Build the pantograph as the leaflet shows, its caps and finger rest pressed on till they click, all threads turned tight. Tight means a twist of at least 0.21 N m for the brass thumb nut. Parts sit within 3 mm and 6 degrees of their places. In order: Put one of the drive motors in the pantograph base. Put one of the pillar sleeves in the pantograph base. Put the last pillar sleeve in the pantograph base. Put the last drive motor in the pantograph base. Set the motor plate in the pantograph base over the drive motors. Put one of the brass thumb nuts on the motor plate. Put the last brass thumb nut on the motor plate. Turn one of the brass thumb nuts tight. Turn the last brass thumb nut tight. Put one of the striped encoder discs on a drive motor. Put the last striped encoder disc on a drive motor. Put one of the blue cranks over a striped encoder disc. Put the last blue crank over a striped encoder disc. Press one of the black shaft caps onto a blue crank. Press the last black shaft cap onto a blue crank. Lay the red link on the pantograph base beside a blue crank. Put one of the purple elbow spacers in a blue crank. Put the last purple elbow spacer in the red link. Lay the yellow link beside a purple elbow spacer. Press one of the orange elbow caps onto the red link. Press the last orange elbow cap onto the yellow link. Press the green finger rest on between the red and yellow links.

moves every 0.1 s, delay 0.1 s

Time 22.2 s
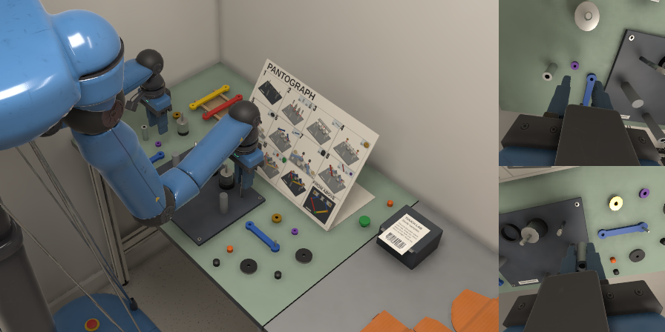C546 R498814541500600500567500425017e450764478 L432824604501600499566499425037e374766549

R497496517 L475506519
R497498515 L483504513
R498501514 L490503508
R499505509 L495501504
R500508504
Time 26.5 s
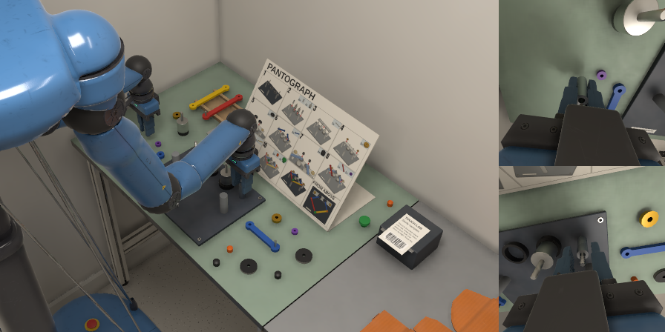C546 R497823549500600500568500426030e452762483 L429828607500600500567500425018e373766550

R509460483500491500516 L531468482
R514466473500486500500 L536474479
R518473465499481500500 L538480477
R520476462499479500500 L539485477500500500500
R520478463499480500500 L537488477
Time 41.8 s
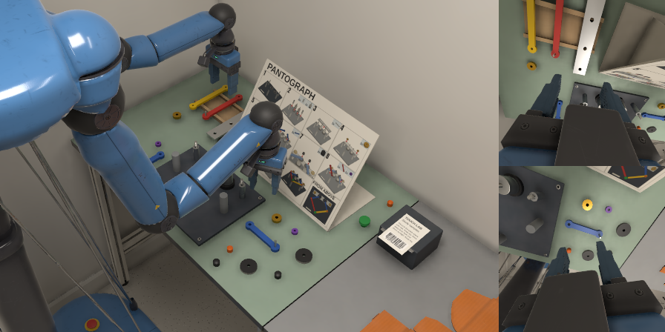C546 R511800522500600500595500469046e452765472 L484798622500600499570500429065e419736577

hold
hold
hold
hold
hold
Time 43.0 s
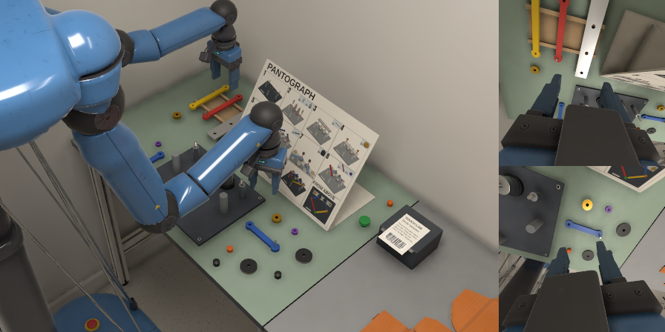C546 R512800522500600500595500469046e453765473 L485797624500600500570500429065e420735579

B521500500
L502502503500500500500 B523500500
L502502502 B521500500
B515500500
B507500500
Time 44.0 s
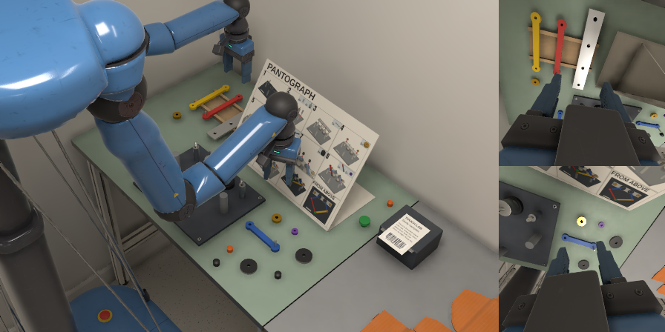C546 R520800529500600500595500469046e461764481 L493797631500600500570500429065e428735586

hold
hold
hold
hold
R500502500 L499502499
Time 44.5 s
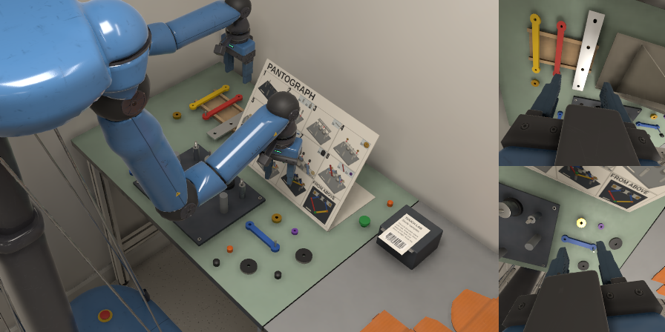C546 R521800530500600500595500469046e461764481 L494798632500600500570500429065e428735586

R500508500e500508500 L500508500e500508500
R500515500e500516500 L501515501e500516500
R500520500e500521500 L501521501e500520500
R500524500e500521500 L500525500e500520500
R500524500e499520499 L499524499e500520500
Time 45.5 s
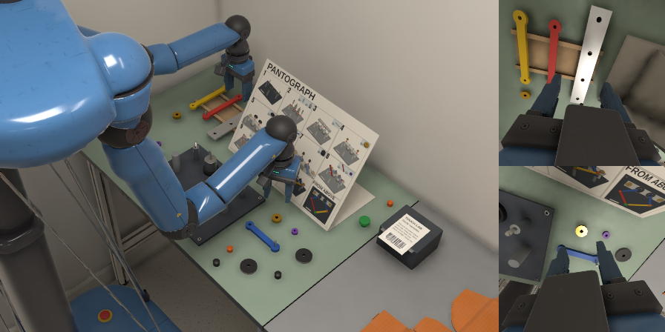C546 R521820530500600500595500469046e461784481 L494818632500600500570500429065e428754586

R500519500e500520500 L500519500e500520500
R500519500e500520500 L499519500e500520500
R500519500e500520500 L500519500e500520500
R500516500e501520500 L500516500e500521500
R500510500e501517501 L500510499e500518499
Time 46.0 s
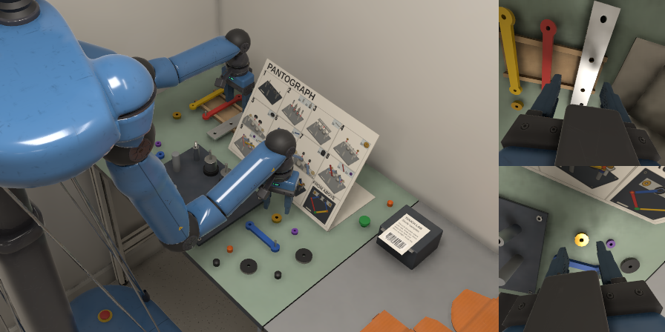C546 R521832530500600500595500469046e461795481 L494829632500600500570500429065e428766586

hold
R499500499 L500501500
hold
hold
hold
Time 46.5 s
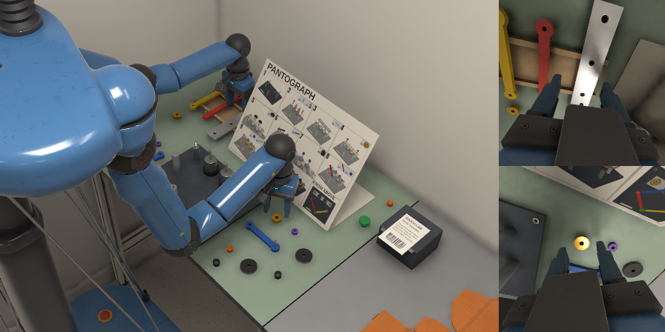C546 R520833530500600500595500469046e461797481 L494830632500600500570500429065e428768586

L501504496500502500494
L502509492500503500500
R500500500 L501516492500503500500
L500520495
L501517498
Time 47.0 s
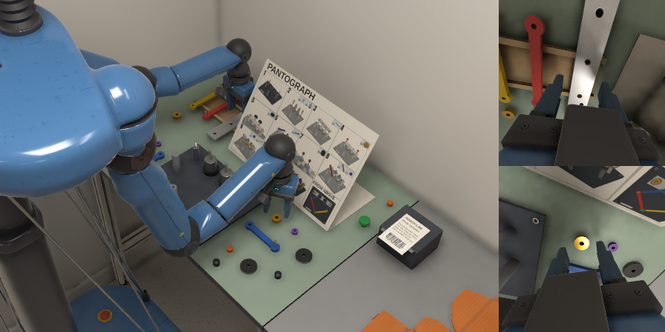C546 R521833530500600500595500469046e461797481 L494837629500600500567500426059e428769585

L501511500
L500505500
hold
L500499500500500500460
L500500500500500500460
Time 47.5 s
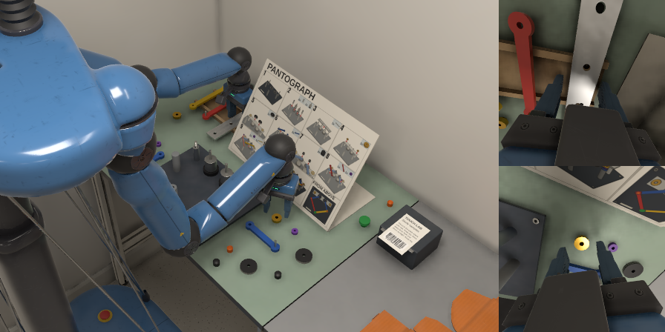C546 R521833530500600500595500469046e461797481 L494840629500600500567500426059e429768585

L500500500500500500460
hold
L500499500500500500460
L500499500500500500460
hold
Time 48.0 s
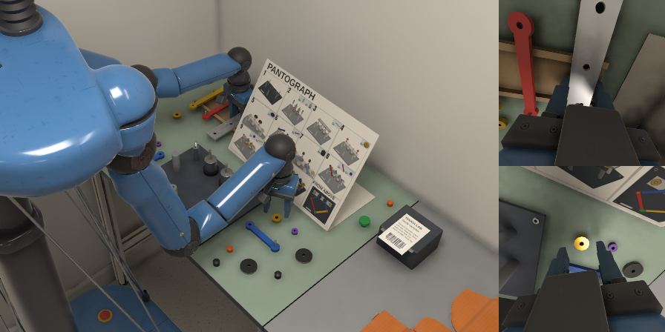C546 R521833530500600500595500469046e461797481 L495840629500600500567500426040e429768585

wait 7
R500498500 L500497500
R500493500e500494500 L500492500e499495499
R500486500e500486500 L499486500e499487500
R499480500e500481500 L499479500e499482500
R499475499e501480501 L499474500e499482499
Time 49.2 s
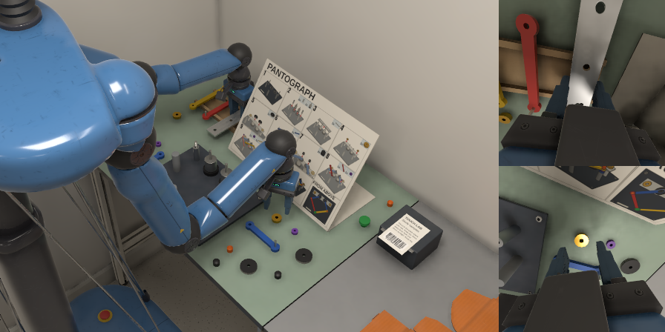C546 R521827530500600500595500469046e462792481 L495834629500600500567500426040e429763585

R500476499e501480501 L500475499e499482499
R500480500e500480500 L500479499e500481499
R500481500e500480500 L500480500e500480500
R499481500e500480500 L500480500e500481500
R499480500e500481500 L500480500e500481500
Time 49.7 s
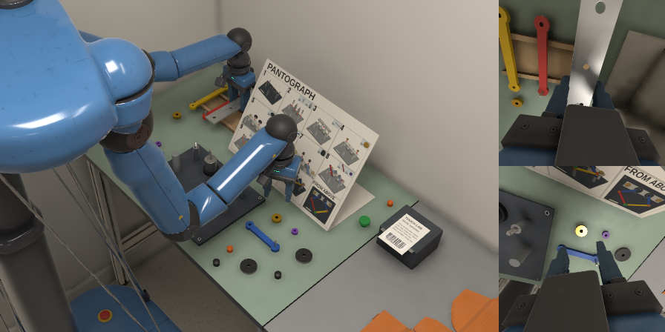C546 R521815530500600500595500469046e462781481 L495822629500600500567500426040e429752585

R499481499e500481500 L500480500e500481500
R500482499e500481500 L500481500e500481500
R500482500e500481500 L499482500e499482500
R500481500e500481500 L500481500e499482499
R500482500e500481500 L500481500e500482500
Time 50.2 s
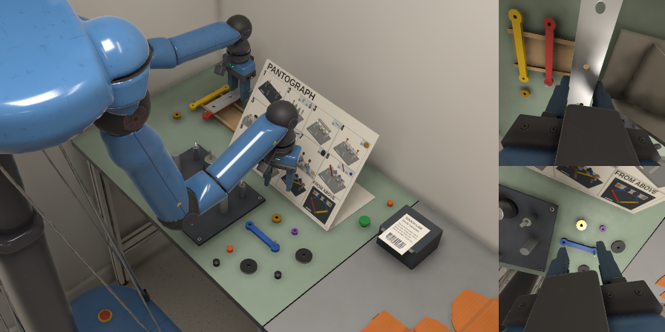C546 R521805530500600500595500469046e462770481 L495812629500600500567500426040e429742585

R500485500e499481499 L500484499e500481500
R500492500e498485499 L500491499e500484500
L500497500
hold
hold
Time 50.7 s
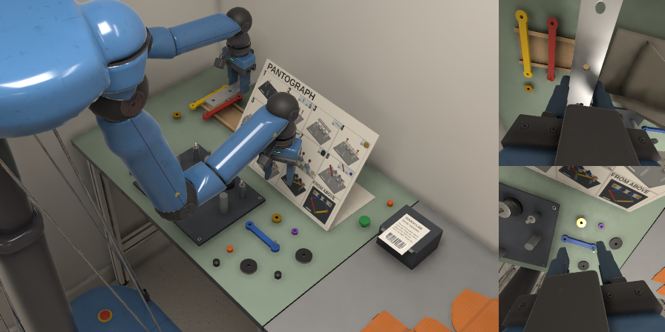C546 R521801530500600500595500469046e461765481 L494808629500600500567500426040e429735585

hold
hold
R499498499 L499492499
L499484498500499500500
L498477490500493500500
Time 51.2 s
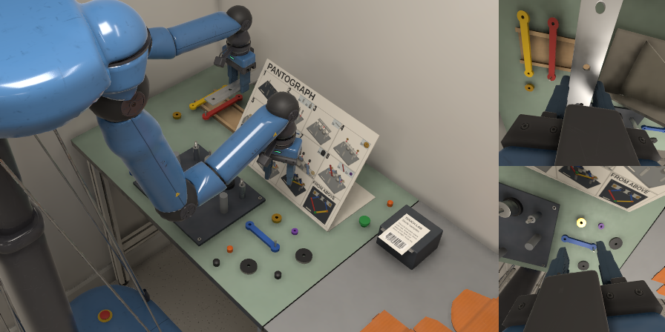C546 R521800530500600500595500469046e461765481 L494804629500600500568500426040e428736584

L495474478500485500500
L492484464500475500500
L489499454500466500500
L488510449500463500500
L488514449499463500500
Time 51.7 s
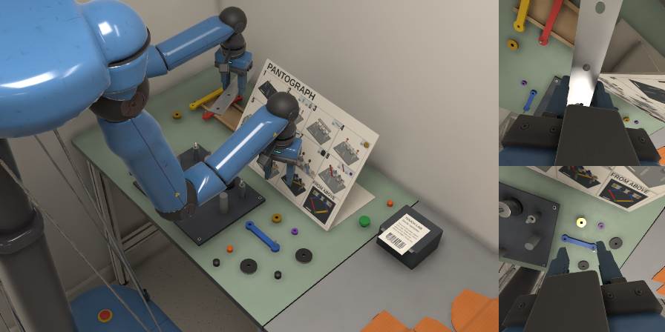C546 R521800530500600500595500469046e461765481 L490799609501600501595500469040e419750571

R500500500 L488516450499464500500
L488517451499464500500
L488517452500465500500
L489515455500466500500
L491511464499473500500
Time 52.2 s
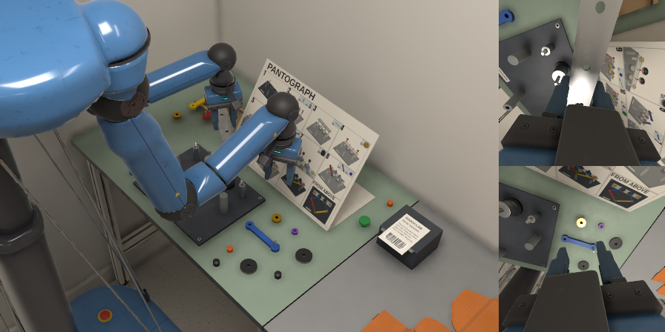C546 R521801530500600500595500469046e461765481 L483809582500600501593499536040e407759558

L494509473499480500500
L496507480499485500500
L496506484500488500500
L496507485500489500500
L497509486500490500500
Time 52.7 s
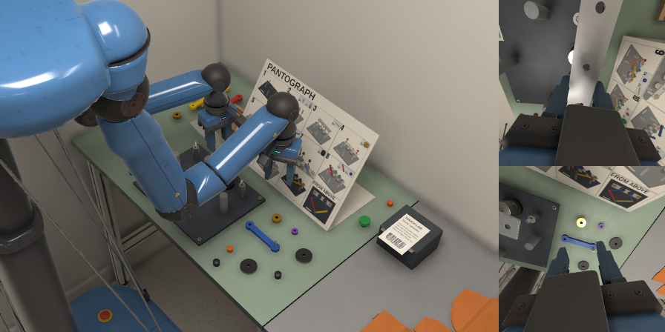C546 R521801530500600500595500469046e461765481 L480814570500600500577500564040e403762553

L498510491500494500500
L499510496
L499506500
hold
L500499500500499500500
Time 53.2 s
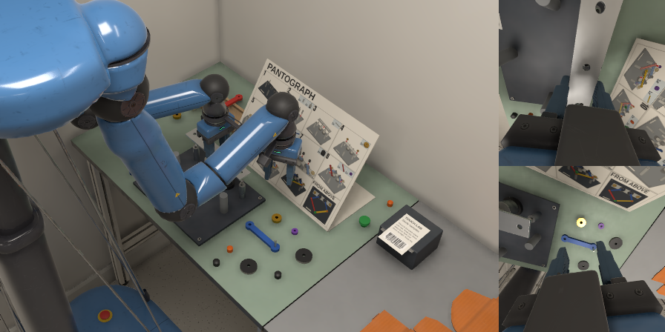C546 R521801530500600500595500469046e461765481 L480817568500600500575500566040e401762552

hold
hold
R500502500 L501502500
R500505500 L502505500
R499511500 L502506500
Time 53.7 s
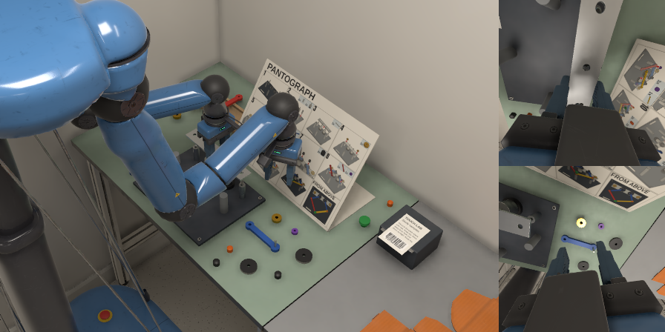C546 R521802530500600500595500469046e461765481 L480819568500600500574500567040e402762552

R499516500 L500506500
R500522500 L499506500
R500527500 L499507500
R500533500 L500509500
R500538500 L500509500
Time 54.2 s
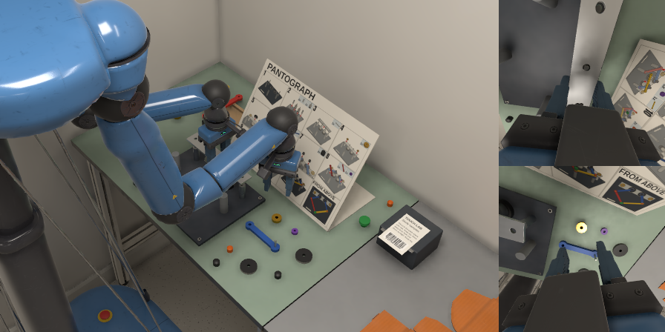C546 R521816530500600500595500469046e459765479 L480823568500600500574500567040e402762552

R500540500 L500509500
R500538500 L500510500
R500533500 L500509500
R500528500 L500506500
R500522500 L500506500
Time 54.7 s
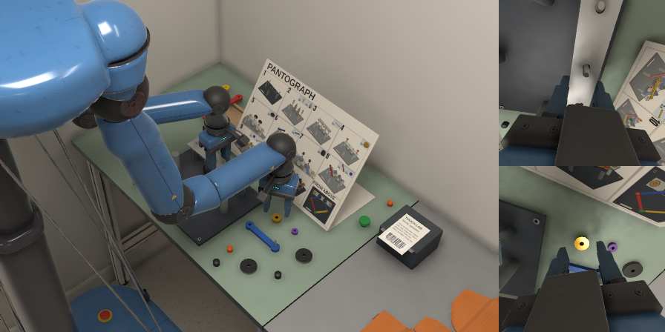C546 R520836530500600500595500469046e460765480 L480827568500600500574500567040e403762552

R501517501
R501512501
R501507501
R501503500
R501501500
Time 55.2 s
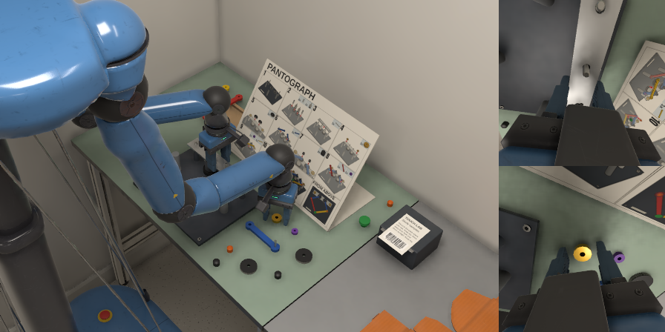C546 R520841530500600500595500469046e461765480 L480827568500600500574500567040e403762552

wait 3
R501500501
R502500501
hold
hold
R501501501
hold
L500505500
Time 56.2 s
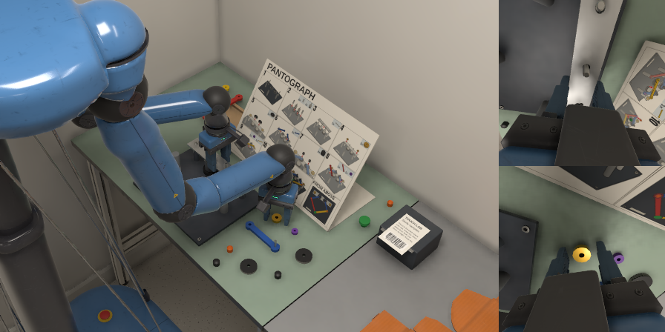C546 R521842530500600500595500469046e461765481 L480827568500600500574500567040e403762552

L500501500
L499496500
L500490500
L500485499
L500484499
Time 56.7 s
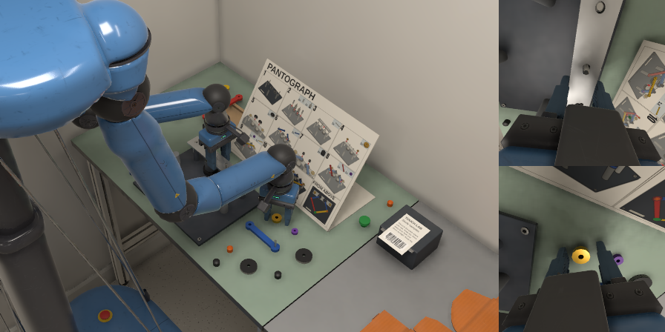C546 R521842530500600500595500469046e461765480 L481823568500600500574500567040e402762552

L499485500
L500487500
L500489500
L500493500
hold
